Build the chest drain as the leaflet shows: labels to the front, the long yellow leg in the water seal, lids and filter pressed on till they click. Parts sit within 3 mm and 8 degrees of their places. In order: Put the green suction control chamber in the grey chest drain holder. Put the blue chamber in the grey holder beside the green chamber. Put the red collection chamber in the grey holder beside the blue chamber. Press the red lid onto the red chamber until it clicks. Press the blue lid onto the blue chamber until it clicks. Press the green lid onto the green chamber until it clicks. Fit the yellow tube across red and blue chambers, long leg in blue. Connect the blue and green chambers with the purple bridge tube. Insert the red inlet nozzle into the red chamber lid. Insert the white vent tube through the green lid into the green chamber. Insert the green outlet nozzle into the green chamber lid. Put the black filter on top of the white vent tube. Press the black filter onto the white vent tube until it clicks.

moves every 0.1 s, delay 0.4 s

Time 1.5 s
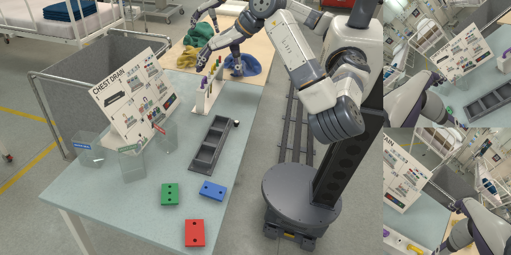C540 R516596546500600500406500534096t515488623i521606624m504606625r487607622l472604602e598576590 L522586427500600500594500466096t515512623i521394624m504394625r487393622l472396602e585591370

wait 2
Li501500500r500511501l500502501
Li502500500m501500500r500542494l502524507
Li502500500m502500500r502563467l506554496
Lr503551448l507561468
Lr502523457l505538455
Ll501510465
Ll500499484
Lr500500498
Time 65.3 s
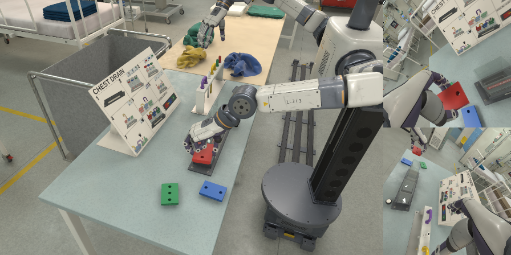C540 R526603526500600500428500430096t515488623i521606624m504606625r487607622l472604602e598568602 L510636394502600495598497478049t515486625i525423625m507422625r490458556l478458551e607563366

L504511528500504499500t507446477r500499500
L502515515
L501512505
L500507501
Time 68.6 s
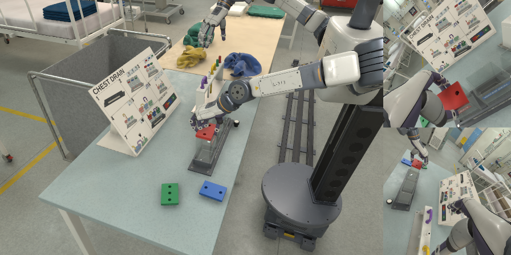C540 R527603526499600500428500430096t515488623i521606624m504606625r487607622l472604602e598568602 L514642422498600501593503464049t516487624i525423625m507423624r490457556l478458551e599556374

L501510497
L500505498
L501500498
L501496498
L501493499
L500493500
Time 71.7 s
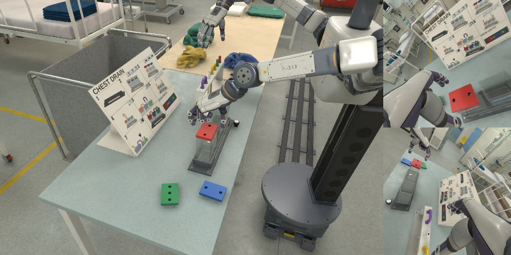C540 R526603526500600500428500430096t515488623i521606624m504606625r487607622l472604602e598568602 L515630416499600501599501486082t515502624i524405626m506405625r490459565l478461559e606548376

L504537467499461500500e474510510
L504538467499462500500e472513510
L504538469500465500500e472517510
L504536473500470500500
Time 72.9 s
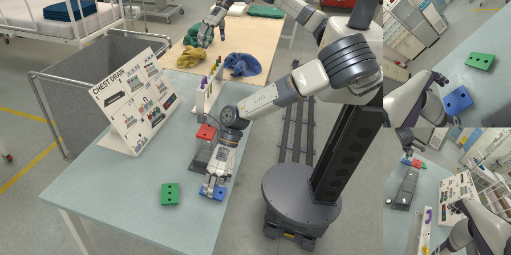C540 R526603526500600500428500430096t515488623i521606624m504606625r487607622l472604602e598568602 L519665383500600500541500591082t515502624i524405626m506405625r490460566l478461559e586560382

L500510501
L500514501t500494500i500504500m500505500
L499514501t500494500i500506500m500505500
L499514500499500500500t500494500i500507500m500505500
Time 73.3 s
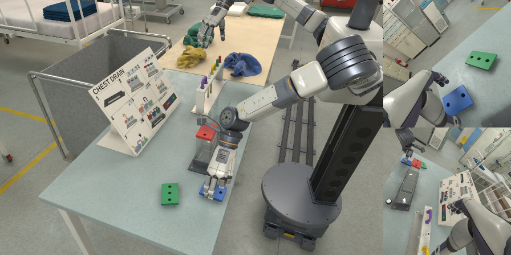C540 R526603526500600500428500430096t515488623i521606624m504606625r487607622l472604602e598568602 L519666383500600500540500592082t515501624i524405626m506405625r490460566l478461559e585561382

L499512500t500494500m500505500
L500508500t500495500i500506500m500505500
Lt500496500i500506500m500505500
Lt500496500i500505500m500505500
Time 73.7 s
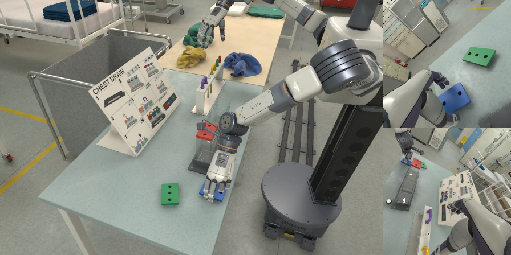C540 R526603526500600500428500430096t515488623i521606624m504606625r487607622l472604602e598568602 L519671383500600500540500592066t515493624i524411625m506412625r490460566l478461559e583563383

Lt500501500i500501500m500505500
Lt500499500m500501500
Lt501479497i499510499m500509498r500500499l501500499
Lt503458489i498520497m500518495r500500497l501500497
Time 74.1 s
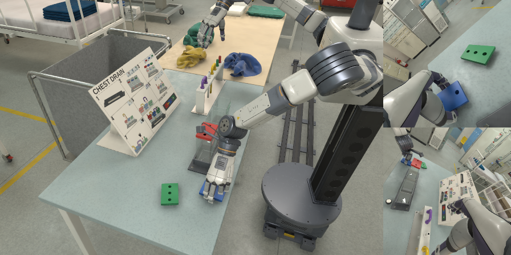C540 R526603526500600500428500430096t515488623i521606624m504606625r487607622l472604602e598568602 L519674383500600500540500592054t515488624i524418625m506418625r490460566l478461559e581565384

Lt505447479i498528494m499526491
Lr500500497l501500497
Lt506448478i498530493m499529490r500500497l501500498
Li497530492l500500498
Lr500500497l500500498
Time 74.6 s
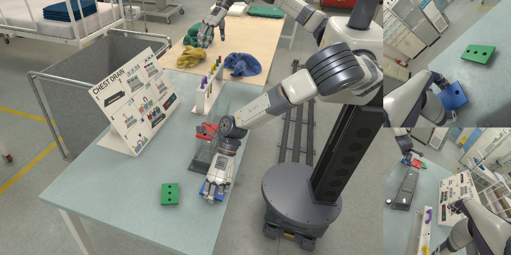C540 R526603526500600500428500430096t515488623i521606624m504606625r487607622l472604602e598568602 L519674383500600500540500592050t515485624i523420625m506420625r490460565l479461558e581565384

hold
L500497500m499528490r500499497l500499498
L500490500
L501481501500501500500
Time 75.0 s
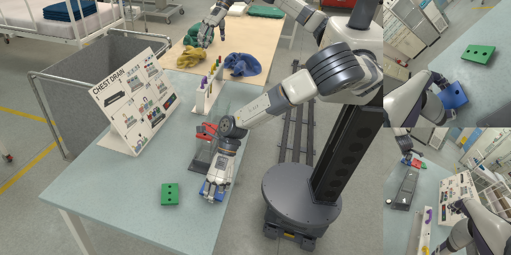C540 R526603526500600500428500430096t515488623i521606624m504606625r487607622l472604602e598568602 L519674383500600500540500592049t515484624i524420625m506420625r490460561l479461555e581565384

L503471503500502500500t506447477r499499498l500499499
L509464509500506499500e525484486
L515458516500511499500e532483482
L523459523499517499500r500498499l500499499
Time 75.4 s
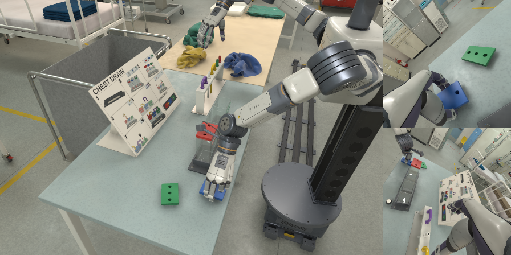C540 R526603526500600500428500430096t515488623i521606624m504606625r487607622l472604602e598568602 L519672383500600500540500592049t515485625i523420625m506420625r491459558l479460552e582564383

L529464528499521499500
L533471534499525498500
L534476538499527498500
L531478541499530498500
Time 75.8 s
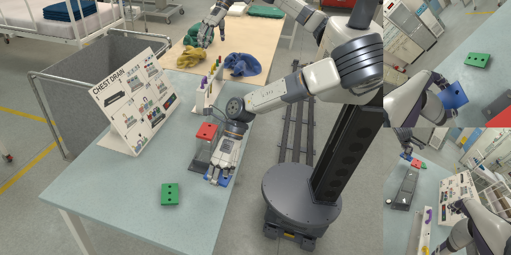C540 R526603526500600500428500430096t515488623i521606624m504606625r487607622l472604602e598568602 L523657387501600499550500587049t515484625i523420625m506420625r490458556l478459551e591558379

L525478544499532497500e525486499
L514477548499534497500e516485505
L501477549499534497500e505485511
L488477550500534497500e495486514
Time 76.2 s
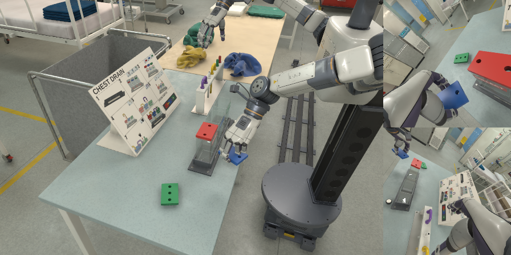C540 R526603526500600500428500430096t515488623i521606624m504606625r487607622l472604602e598568602 L537645401502600497576501565049t515484625i523420625m506420625r490457556l478458551e605551374

L477479547500531496500e484496511
L471482545501530496500e475505509
L467487543501529497500e470508510
L469495539501525498500e467514508
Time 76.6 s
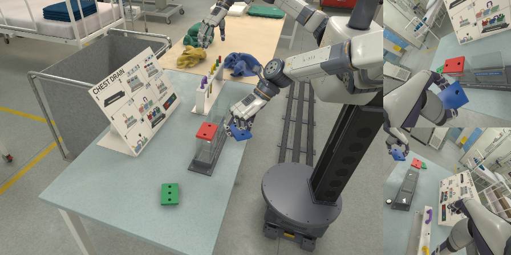C540 R526603526500600500428500430096t515488623i521606624m504606625r487607622l472604602e598568602 L541636420503600494597498523049t515484625i523420625m506420625r490457556l478458551e612545375

L474506533501521498500e467517508
L482515522501514498500e474515507
L490517511501508499500
L496514504
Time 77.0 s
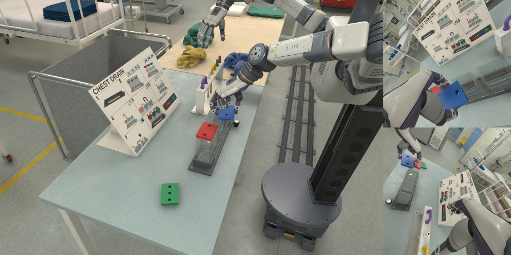C540 R526603525500600500428500430096t515488623i521606624m504606625r487607622l472604602e598568602 L530630437505600492598493482049t515484625i523420625m506420625r490457556l478458551e604545380

hold
hold
hold
L499503499
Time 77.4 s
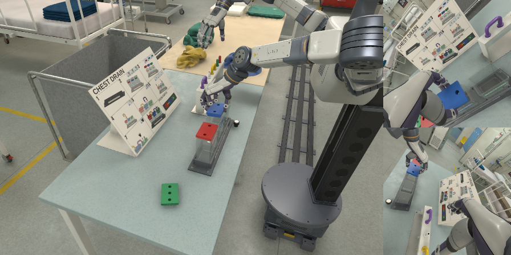C540 R526603526500600500428500430096t515488623i521606624m504606625r487607622l472604602e598568602 L524635445506599491593491465049t515484625i523420625m506420625r490457556l478458551e593550383

L498507498500501500500
L499509498
L499507499
L499504502
L498502505501500500500e495506499
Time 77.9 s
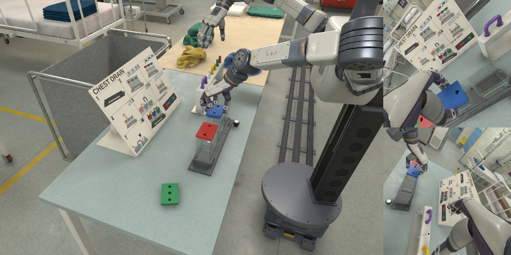C540 R526603526500600500428500430096t515488623i521606624m504606625r487607622l472604602e598568602 L524636445506599491593491465049t515484625i523420625m506420625r490457556l478458551e592551383

L499502504503500502500e498513491
L500504499506500504500e504518483
L502505496507500505500e508517481
L502505496507500504500e508515484
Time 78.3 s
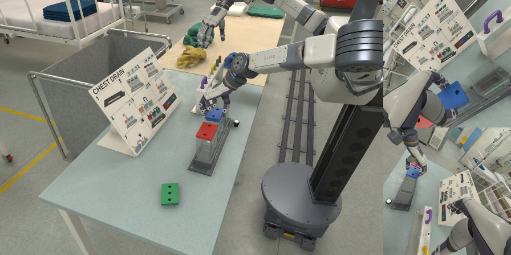C540 R526603526500600500428500430096t515488623i521606624m504606625r487607622l472604602e598568602 L523639445506599491593491464049t515484625i523420625m506420625r490457556l478458551e591552384

hold
L501502500
L500502500500500500500
hold
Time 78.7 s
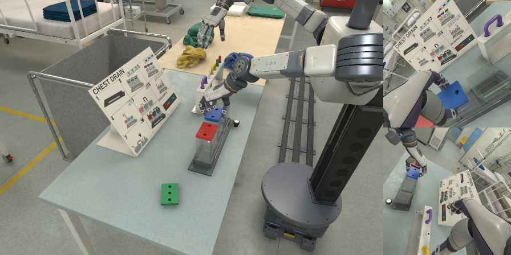C540 R526603526500600500428500430096t515488623i521606624m504606625r487607622l472604602e598568602 L523641446502600498593498464049t515485625i523420625m506420625r490457556l478458551e592557378

hold
L500505500
L500509500
L500512499
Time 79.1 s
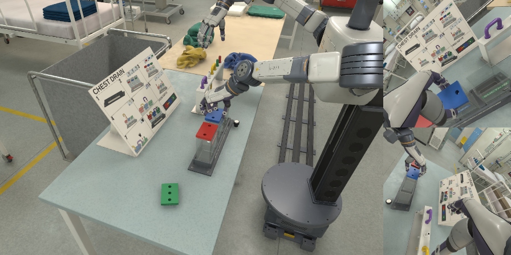C540 R526603526500600500428500430096t515488623i521606624m504606625r487607622l472604602e598568602 L523641445500600501593501464049t515484625i523420625m506420625r490457556l478458551e593559376

L501515499
L500518498
L500520498
hold
L501519498
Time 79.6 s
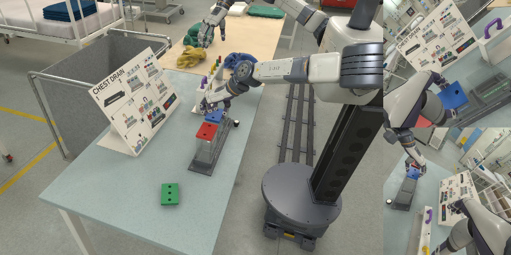C540 R526603526500600500428500430096t515488623i521606624m504606625r487607622l472604602e598568602 L523641445499600502593502464049t515485624i523421625m506421625r490457556l478458551e593560376

hold
L501518498
L501515498
L501510498
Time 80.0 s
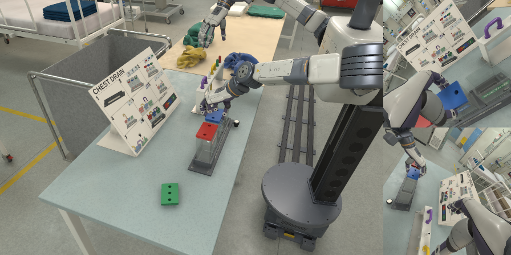C540 R527603526499600500428500430096t515488623i521606624m504606625r487607622l472604602e598568602 L523642446498600502593503464049t515485624i523421625m506421624r490457556l478458551e593560376

L501505498
L501500498
L501497499
L501494499
L500493500
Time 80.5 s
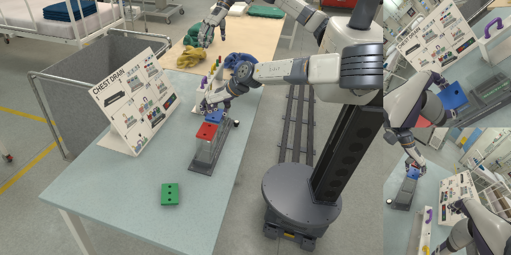C540 R526603526500600500428500430096t515488623i521606624m504606625r487607622l472604602e598568602 L523642446499600502593502464049t515485624i523421625m506421624r490457556l478458551e593560376

hold
hold
hold
hold
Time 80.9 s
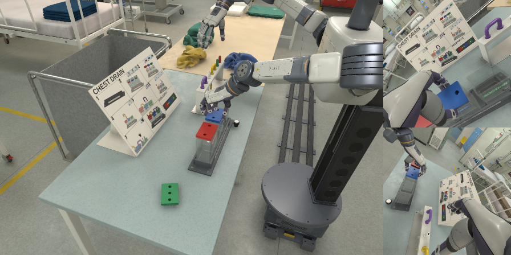C540 R526603526500600500428500430096t515488623i521606624m504606625r487607622l472604602e598568602 L523641445500600502593501464049t515485624i523421625m506421625r490457556l478458551e594559376

L501503500t502470493i499514498m500514497
L501506500t500499500i500501500m500501500
L501506500t500502500i500498500m500498500
Lt500504500i500496500m500496500
Lt500511499i500490500m500490500r500501502l500501501
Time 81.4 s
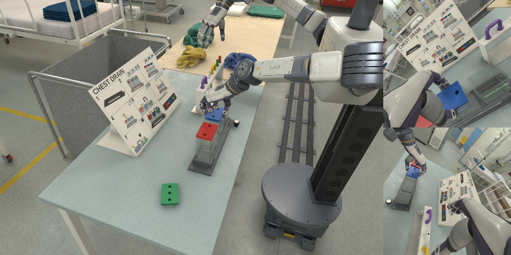C540 R526603526500600500428500430096t515488623i521606624m504606625r487607622l472604602e598568602 L523640445500600501593501464049t515485624i523421625m506421625r490457556l478458551e594559376

Lt500520499i500479500m500479500r500504504l501503503
Lt500513499i500486500m500486500r500501505l501502505
Lt500505500i500496500m500496500r500501503
Lt500498500r500499505l500500502
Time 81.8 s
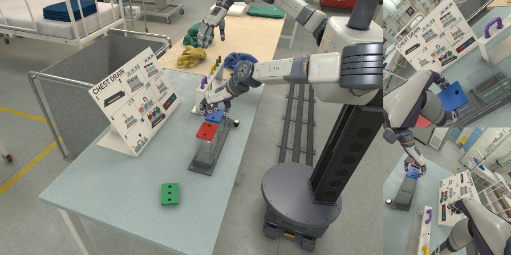C540 R526603526500600500428500430096t515488623i521606624m504606625r487607622l472604602e598568602 L523642445500600501593501464057t515489625i523418625m506418625r490457556l478458551e594559376

L500499500l500500503
L500490500t500498500
L499481498r500500502l500500503
L497478489500498500500
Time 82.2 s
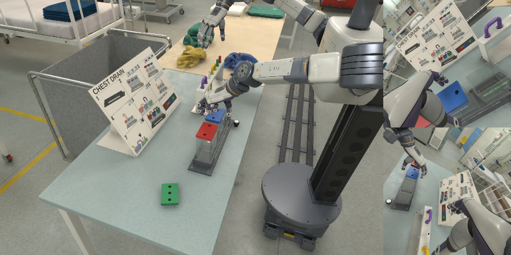C540 R526603526500600500428500430096t515488623i521606624m504606625r487607622l472604602e598568602 L524642445500600501593501464086t515504624i523403625m506403625r490459561l479461555e594559376

L495481478500496500500r500501501
L492488464500495500500r500501501l501500501
L489493454500493500500
L487498448500492499500
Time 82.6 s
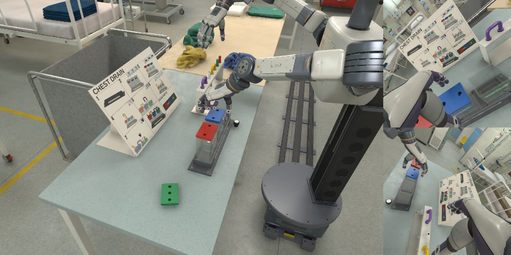C540 R526603526500600500428500430096t515488623i521606624m504606625r487607622l472604602e598568602 L523637445500600501593501464082t515502624i523404626m506405625r490459565l478461559e595558376

L486500448499492499500
L482502448499492500500
L479501450499491500500
L474502451499491500500
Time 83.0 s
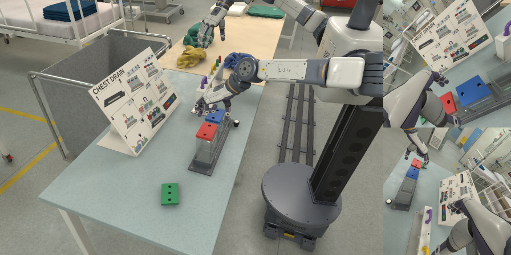C540 R526603526500600500428500430096t515488623i521606624m504606625r487607622l472604602e598568602 L520632430500600501596501472082t515502624i523404626m506405625r490460566l479461560e602561369

L470502454499491500500
L465501458499492500500
L462502461499492500500
L461507464500492500500
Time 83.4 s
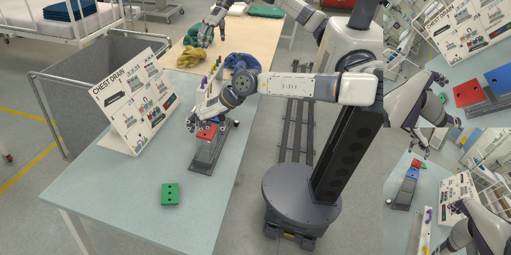C540 R526603526500600500428500430096t515488623i521606624m504606625r487607622l472604602e598568602 L512633409500600501599500483082t515502624i523404626m506405625r490460566l479461560e607567364

L462515467500492501500
L467527472499493501500
L473538477499494501500
L482546484
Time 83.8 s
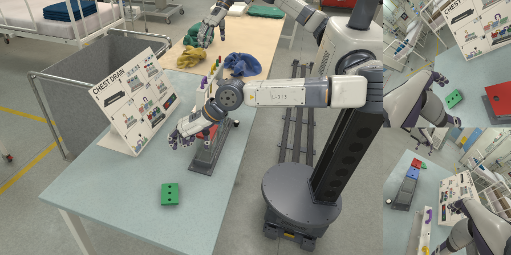C540 R526603526500600500428500430096t515488623i521606624m504606625r487607622l472604602e598568602 L498633392501600500600499495082t515502624i523404626m506405625r490460566l479461560e601568367

L488549490500498500500
L494546495
L498539498e486510509
L500528500e491505507
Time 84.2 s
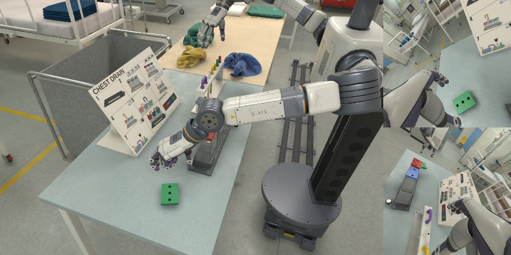C540 R526603526500600500428500430096t515488623i521606624m504606625r487607622l472604602e598568602 L486645382501600500600499504082t515502624i523404626m506405625r490460566l479461560e590572372

L500519500
L500511500
hold
hold
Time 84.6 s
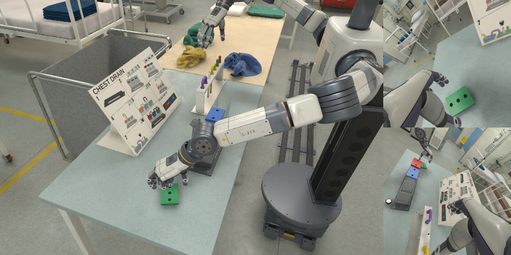C540 R526603525500600500428500430096t515488623i521606624m504606625r487607622l472604602e598568602 L484662380501600500600499505082t515502624i523404626m506405625r490460566l479461560e583580375

hold
L500504501t500494500i500504500m500505500
L500510501e495497507
L500514502t500494500i500504500m500505500e489494513
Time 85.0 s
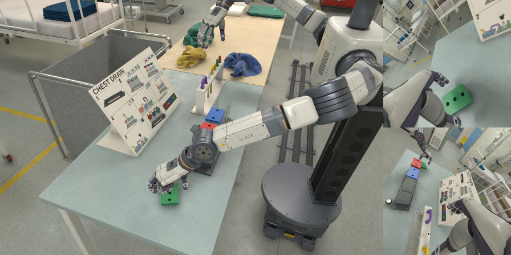C540 R526603526500600500428500430096t515488623i521606624m504606625r487607622l472604602e598568602 L484666380501600500600499505082t515502624i523404626m506405625r490460566l479461560e581581376

L499514501500499501500t500494500i500504500m500505500e488492516
L499513502t500494500i500504500m500505500e486494517
L499511500t500495500i500504500m500505500e487495517
L499506499499500500500t500495500i500504500m500505500
L500503499t500495500i500504500m500505500
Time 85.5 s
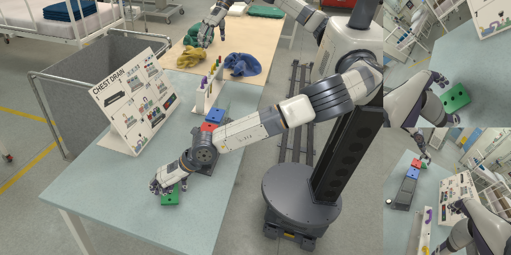C540 R526603526500600500428500430096t515488623i521606624m504606625r487607622l472604602e598568602 L484669380501600500600499504072t515496624i523408626m506409625r490460566l479461560e579580379

Lt500496500i500504500m500505500
Lt500496500i500505500m500505500
Lt500501500i500505500m500500499
Li501505500m500499500
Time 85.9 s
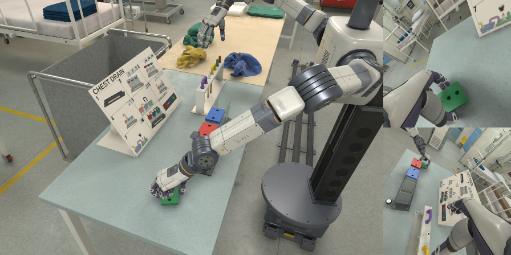C540 R526603526500600500428500430096t515488623i521606624m504606625r487607622l472604602e598568602 L483674380500600500600500505060t515490624i523413625m506416625r490460566l479461560e574578385

Lt500499500i501500500m500501500
Lt501478497i499508499m500511498r500500499l500500499
Lt504458488i498518496m500521494r500500497l500500497
Lt506447479i497527494m499527491
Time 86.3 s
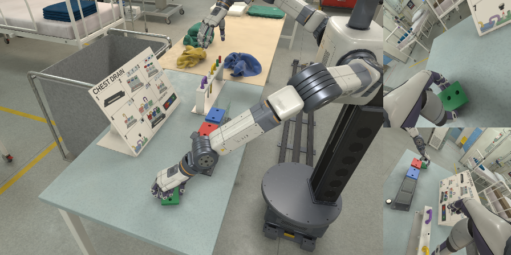C540 R526603526500600500428500430096t515488623i521606624m504606625r487607622l472604602e598568602 L483674380500600500600500505054t515488624i523418626m506419626r490460566l479461560e574578385

Li498527494m499527491r500500497l501500497
Lt505448478i498529493m499529490r500500497l501499498
Ll501499498
L500496500r500500497l500500498
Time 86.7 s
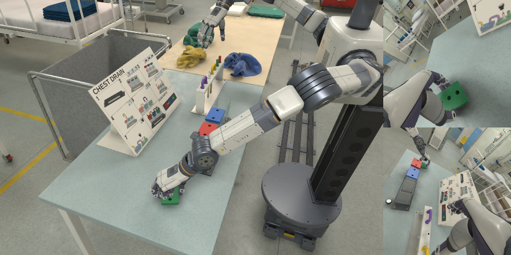C540 R526603526500600500428500430096t515488623i521606624m504606625r487607622l472604602e598568602 L483674380500600500600500505050t515485624i523420625m506420625r490460565l479461559e574578385

L500490500
L500479500r500500497l500500498
L500469500
L501459501e513479494
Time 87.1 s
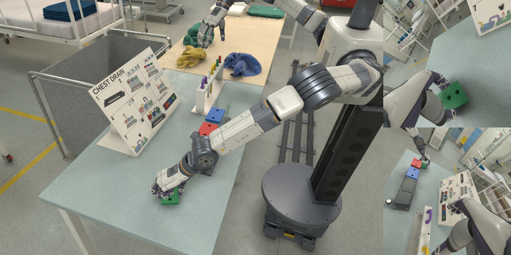C540 R526603526500600500428500430096t515488623i521606624m504606625r487607622l472604602e598568602 L483674380500600500600500505049t515484624i524420625m506420625r490460561l479460555e574578385

L501450502r499499498l500499498e518476492
L503445505500501500500
L506444511
L512448520500503499500r500498499l500499499
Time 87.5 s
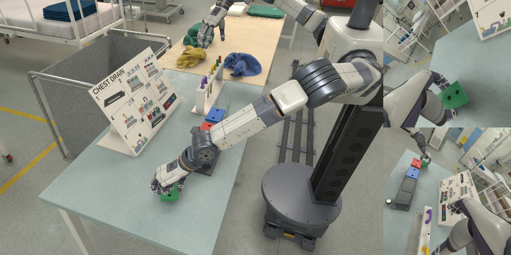C540 R526603526500600500428500430096t515488623i521606624m504606625r487607622l472604602e598568602 L483667380500600500600500505049t515485624i524420625m506420625r491460558l479460553e576574385

L517455530499504499500e521468503
L521464539499506499500e521472502
L525475545499506499500e520478499
L527484549499507498500e518486496
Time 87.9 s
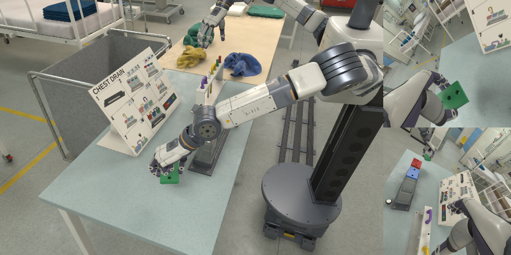C540 R526603525500600500428500430096t515488623i521606624m504606625r487607622l472604602e598568602 L484646382499600500600501504049t515485624i524420625m506420625r490459556l478459551e583563383

L528491551499507498500e514493494
L527495551499507498500e510499493
L528497552499507499500e507499495
L528497552499508499500e503499498
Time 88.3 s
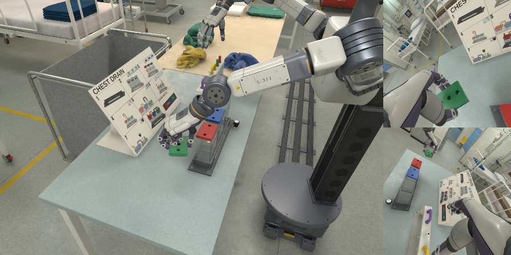C540 R526603526500600500428500430096t515488623i521606624m504606625r487607622l472604602e598568602 L492631396500600498600500498049t515485624i524420625m506420625r490457556l478458550e592551383

L528496551499508498500e500500500
L528496551499507498500e497499503
L528497552499507498500e494499506
L528498552499507498500e491503505
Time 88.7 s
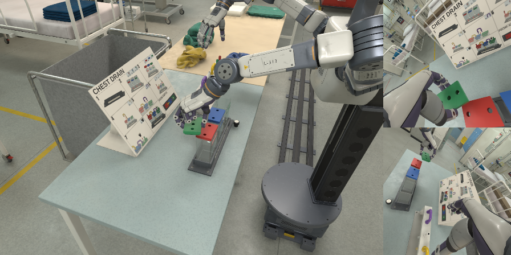C540 R526603526500600500428500430096t515488623i521606624m504606625r487607622l472604602e598568602 L504628417502600496599498488049t515485624i524420625m506420625r490457556l478458550e596549381

L528499552499507498500e487505506
L528501550499507498500e484506509
L527504549499507498500e481506513
L525511545500507498500e480507515
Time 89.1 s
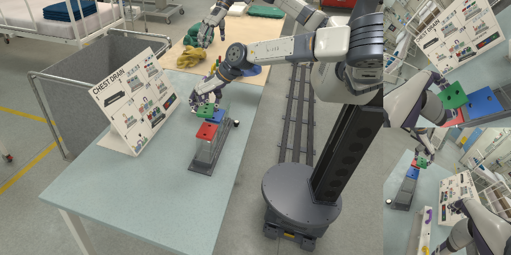C540 R526603526500600500428500430096t515488623i521606624m504606625r487607622l472604602e598568602 L515627437503600494597496478049t515485624i524420625m506420625r490457556l478458550e596548383

L520517537500506499500e480507516
L514520525e481512510
L507519513e485514504
L503515505500501499500
